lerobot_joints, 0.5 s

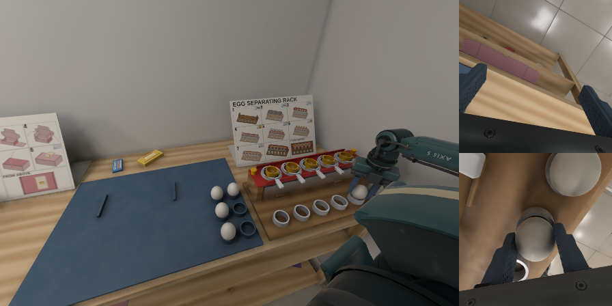R joints 89 112 -103 92 -90 76 44, 219 -642 61, 0 1 -100, -90 -44 0, 42. L joints 49 102 -41 114 101 -95 15, 314 474 207, 0 0 -100, 0 100 0, 110. Torso joints 387. Base. Head -31 35. Camera 105 -45 512, 70 -41 -58, -51 -86 0
{"right_j1.pos": 88.8, "right_j2.pos": 112.0, "right_j3.pos": -102.6, "right_j4.pos": 91.8, "right_j5.pos": -89.7, "right_j6.pos": 76.3, "right_j7.pos": 43.5, "right_grip.pos": 39, "left_j1.pos": 48.8, "left_j2.pos": 102.0, "left_j3.pos": -40.9, "left_j4.pos": 113.5, "left_j5.pos": 100.7, "left_j6.pos": -94.6, "left_j7.pos": 15.4, "left_grip.pos": 100, "t1.pos": 387.3, "forward.pos": 0.0, "left.pos": 0.0, "turn_left.pos": 0.0, "pan.pos": -30.5, "tilt.pos": 35.5}

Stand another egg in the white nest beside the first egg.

{"right_j1.pos": 88.4, "right_j2.pos": 111.6, "right_j3.pos": -103.9, "right_j4.pos": 91.5, "right_j5.pos": -89.5, "right_j6.pos": 74.5, "right_j7.pos": 43.5, "right_grip.pos": 36, "left_j1.pos": 48.8, "left_j2.pos": 102.0, "left_j3.pos": -40.9, "left_j4.pos": 113.5, "left_j5.pos": 100.6, "left_j6.pos": -94.6, "left_j7.pos": 15.5, "left_grip.pos": 100, "t1.pos": 387.3, "forward.pos": 0.0, "left.pos": 0.1, "turn_left.pos": 0.0, "pan.pos": -30.5, "tilt.pos": 35.5}
